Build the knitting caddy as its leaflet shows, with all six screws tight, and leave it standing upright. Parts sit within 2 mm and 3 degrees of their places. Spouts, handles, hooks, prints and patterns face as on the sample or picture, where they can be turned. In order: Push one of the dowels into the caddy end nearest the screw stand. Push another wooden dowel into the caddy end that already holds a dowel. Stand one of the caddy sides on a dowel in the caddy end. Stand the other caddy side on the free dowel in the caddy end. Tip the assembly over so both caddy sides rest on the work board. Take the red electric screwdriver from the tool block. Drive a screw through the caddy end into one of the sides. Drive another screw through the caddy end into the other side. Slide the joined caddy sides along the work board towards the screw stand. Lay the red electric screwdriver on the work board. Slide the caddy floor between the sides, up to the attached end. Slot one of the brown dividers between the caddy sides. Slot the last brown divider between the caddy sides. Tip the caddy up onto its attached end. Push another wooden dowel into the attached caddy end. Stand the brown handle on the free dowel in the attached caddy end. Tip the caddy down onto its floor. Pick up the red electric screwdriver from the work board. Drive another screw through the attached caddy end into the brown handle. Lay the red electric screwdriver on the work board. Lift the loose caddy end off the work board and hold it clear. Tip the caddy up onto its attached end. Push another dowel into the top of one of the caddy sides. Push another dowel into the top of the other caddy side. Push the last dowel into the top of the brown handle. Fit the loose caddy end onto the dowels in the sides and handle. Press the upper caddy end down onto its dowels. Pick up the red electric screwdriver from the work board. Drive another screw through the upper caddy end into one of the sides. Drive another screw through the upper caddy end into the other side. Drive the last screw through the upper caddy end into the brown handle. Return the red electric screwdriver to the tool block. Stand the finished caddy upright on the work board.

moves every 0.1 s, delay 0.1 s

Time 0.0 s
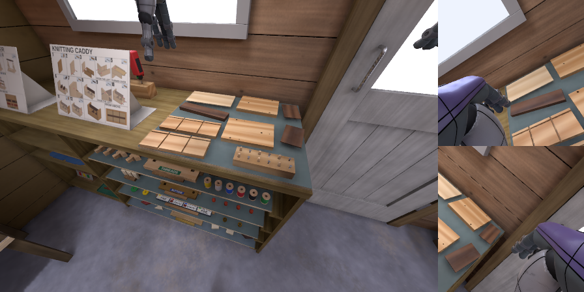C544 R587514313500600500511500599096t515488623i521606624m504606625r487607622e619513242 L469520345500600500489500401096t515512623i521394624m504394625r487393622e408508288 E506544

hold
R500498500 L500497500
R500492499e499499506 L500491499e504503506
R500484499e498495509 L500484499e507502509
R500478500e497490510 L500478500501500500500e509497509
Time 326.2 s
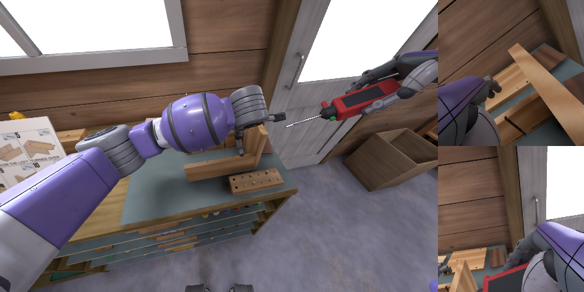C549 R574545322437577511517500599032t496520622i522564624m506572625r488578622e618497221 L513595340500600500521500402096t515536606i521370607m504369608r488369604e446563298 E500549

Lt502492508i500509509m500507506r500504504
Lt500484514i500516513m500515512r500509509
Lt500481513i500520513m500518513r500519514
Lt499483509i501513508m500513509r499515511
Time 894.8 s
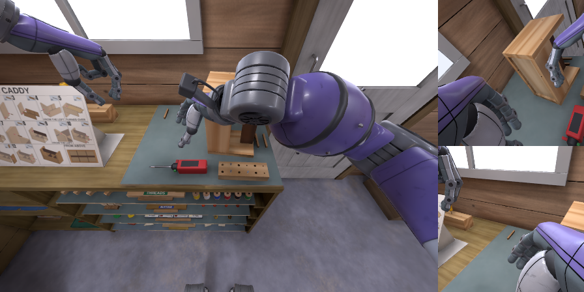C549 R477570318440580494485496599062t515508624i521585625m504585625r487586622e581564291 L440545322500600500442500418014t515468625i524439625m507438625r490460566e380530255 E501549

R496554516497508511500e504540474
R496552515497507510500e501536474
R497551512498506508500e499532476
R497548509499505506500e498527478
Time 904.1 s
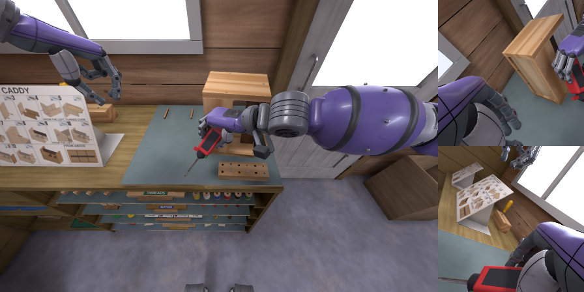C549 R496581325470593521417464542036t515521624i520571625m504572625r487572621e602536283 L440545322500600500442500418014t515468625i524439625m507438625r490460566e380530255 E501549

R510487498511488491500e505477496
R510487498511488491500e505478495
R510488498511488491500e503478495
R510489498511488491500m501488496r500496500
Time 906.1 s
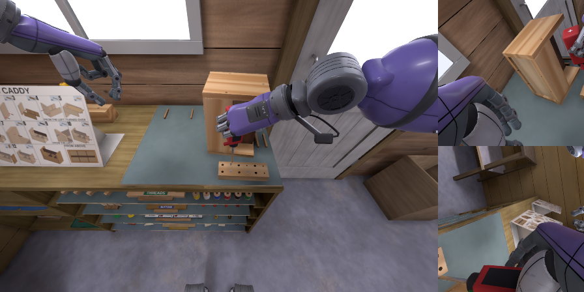C549 R512571324484578560405503470036t515521624i521571625m504572625r487571622e609522275 L440545323500600500442500418014t515468625i524439625m507438625r490460566e380530255 E501549

R500502500501500501500e501499499
R501506499503500501500e501501498
R501507498503501501500e503503497
R500506498503501502500
hold
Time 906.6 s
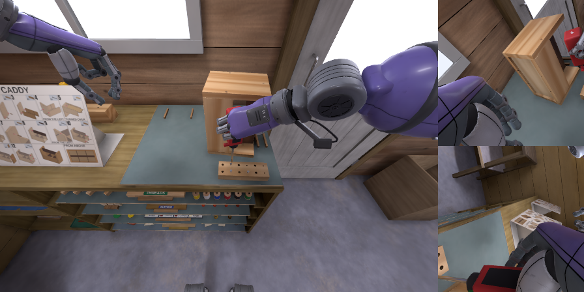C549 R512574324483576563404503471036t515521624i521571625m504572625r487571622e610523275 L440545323500600500442500418014t515468625i524439625m507438625r490460566e379530255 E501549

hold
hold
hold
R501499500
hold
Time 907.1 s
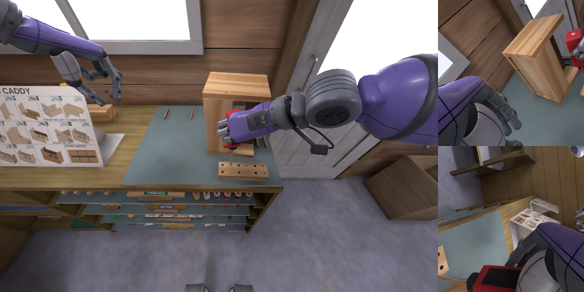C549 R512575324483575564404502471036t515521624i521571625m504572625r487571622e610524274 L440546323500600500442500418014t515468625i524439625m507438625r490460566e380530255 E501549

hold
hold
R500501500
R500502500
R500503500
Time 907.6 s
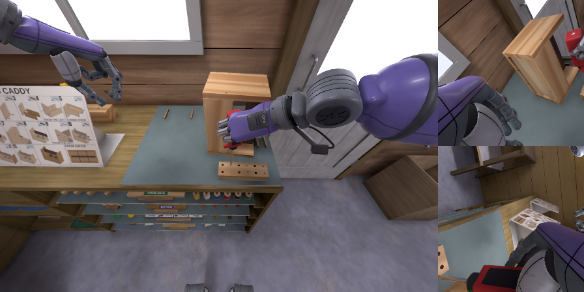C549 R512575324483575564404502471036t515521624i521571625m504572625r487571622e610524274 L440546323500600500442500418014t515468625i524439625m507438625r490460566e380530255 E501549

R500504500
R500505500
R500504499
R500503499
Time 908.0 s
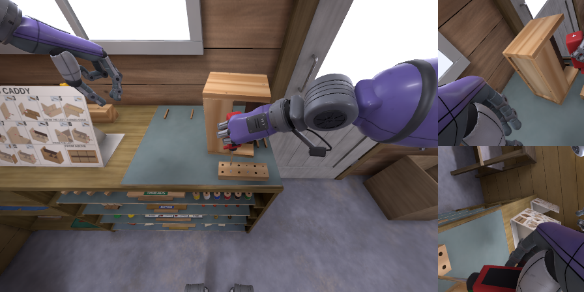C549 R512577324483575564404502471036t515521624i521571625m504572625r486571622e610525275 L440546323500600500442500418014t515468625i524439625m507438625r490460566e379530255 E501549

hold
R501499500
R501493500
R500485500
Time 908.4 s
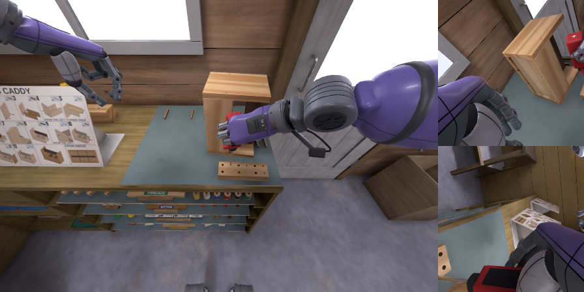C549 R512577324483575564404502471036t515521624i521571625m504572625r486571622e610524274 L440546323500600500442500418014t515468625i524439625m507438625r490460566e380530255 E501549

R500479500
R500480500
R500481500
R500486500
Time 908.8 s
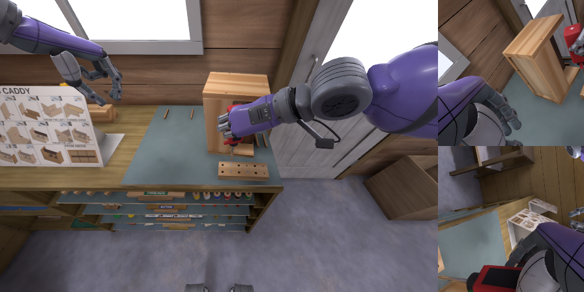C549 R512569324483575564404502471036t515521624i521571625m504572625r486571622e610521274 L440546323500600500442500418014t515468625i524439625m507438625r490460566e380530255 E501549

R500490500
hold
hold
hold
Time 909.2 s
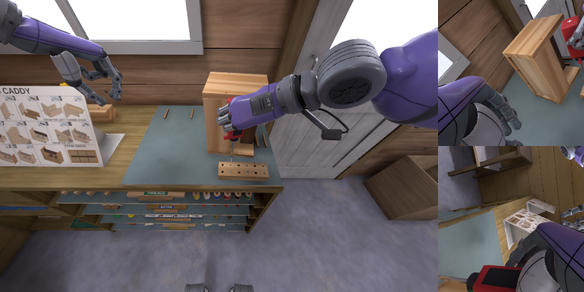C549 R512565324483575564404502471036t515521624i521571625m504572625r486571622e610520273 L440546323500600500442500418014t515468625i524439625m507438625r490460566e379530255 E501549

hold
hold
Rr501494499
R500500499
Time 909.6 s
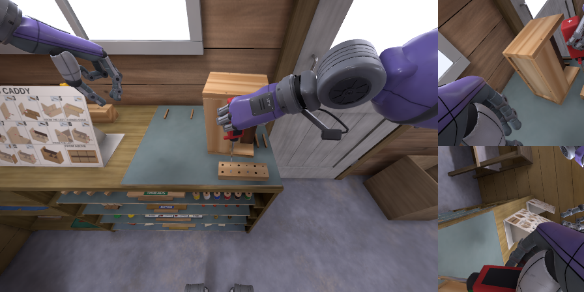C549 R512566324483575564404502471036t515521624i521571625m504572625r486571622e610520273 L440546323500600500442500418014t515468625i524439625m507438625r490460566e379530255 E501549

hold
hold
hold
Lt504498500i500495501
Lt528486496i502474502m500487504r500501507
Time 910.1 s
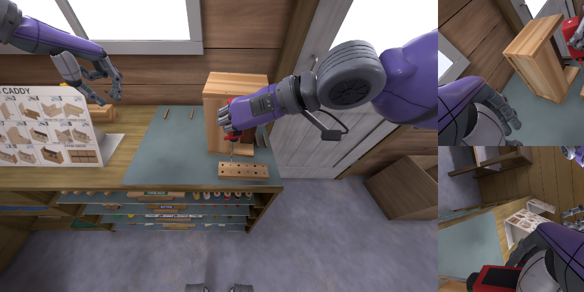C549 R512566324483575564404502471036t515521624i521571625m504572625r487571622e610520273 L440546323500600500442500418014t515468625i524438625m507438625r490460566e379530255 E501549

Lt546469484i503443492m500462505r498492534
Lt545453468i502435480m499424488r495450553
Lt521446458i500450476m498428478r492406532
Lt497455461i499473482r493405498
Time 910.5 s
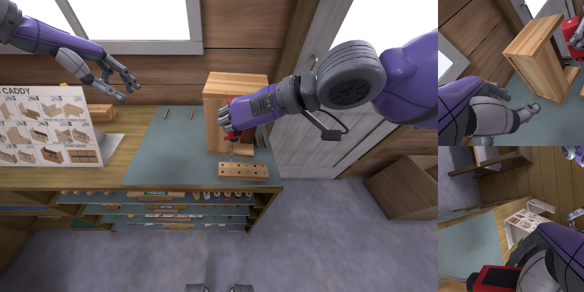C549 R512566324483575564404502471036t515521624i521571625m504572625r487571622e610520273 L440546323500600500442500418038t569423596i527372611m506369620r485415621e379530255 E501549

Lt490474478r498441477
Lt492491494i499501501m499497498
Lt499507506i494524517m499518511r501504503
Lt494522513i490555526m499571514r502545521
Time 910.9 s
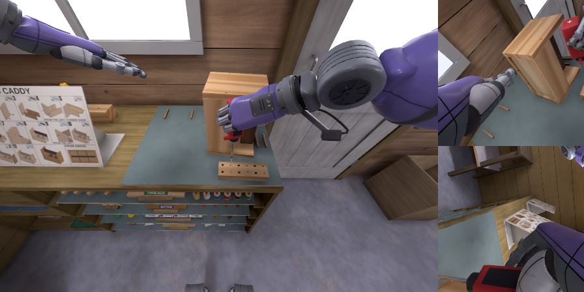C549 R512566324483575564404502471036t515521624i521571625m504572625r487571622e610520273 L440546323500600500442500418023t560400577i524368608m504356611r483358600e379530255 E501549

Lt482535512i493577518m501598481r505589504
Lt467542502i497569505m502578458r507590465
Lt464543496i500536498m502536453r506556447
Lt468542495i500509498
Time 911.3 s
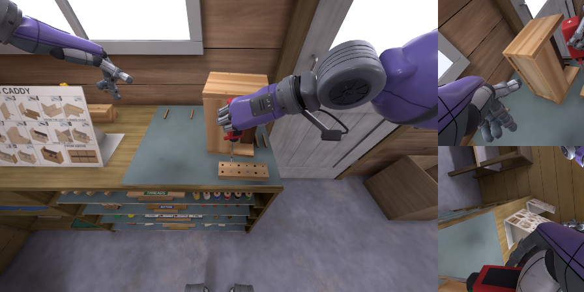C549 R512566324483575564404502471036t515521624i521571625m504572625r487571622e610520273 L440546323500600500442500418000t554413589i516444627m506455583r490458581e380530255 E501549

Lt471541493i499504499
Lt473540491r500500496
R500496500t501538485m501489496r501493498e499494499 L503500502500501499500t474540490i498505498e499500500
R500489501 L508499506500502499500t473542490e504502510
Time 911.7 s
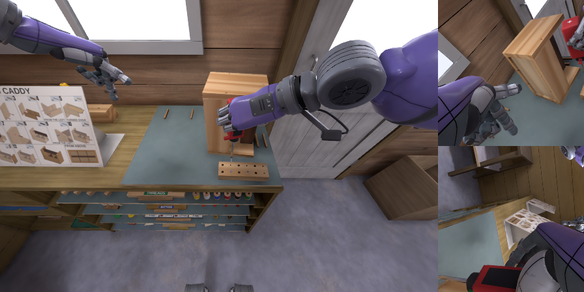C549 R512565324483575564404502471036t515521624i521571625m504572625r487571622e610519273 L440545323500600500442500419000t542411596i516443627m506457575r490460566e380530255 E501549

R499477503 L517498513501503498500t485542485i497504499
R499466505 L527498521502505498500t492534494i497503499
R498458507 L535498527503506497500t495511498
R498451507 L540498530503507497500t497505498i497502499
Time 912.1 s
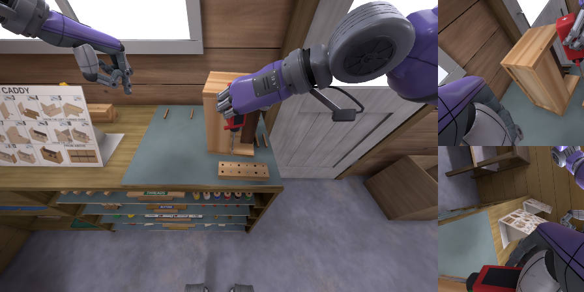C549 R511552326483575564404502471036t515521624i521571625m505572625r487571622e609514273 L451544331503600502437504423000t526453581i516448626m506457575r490459566e385531266 E501549

R498448507501500500500e492480501 L541498531503507496500t497503499i498503499
R498448507e491479501 L541497531504508496500
R497448507e488479503 L542497531504508496500t497501500i499503499
R498449507e487481504 L541497531504507497500t498500500
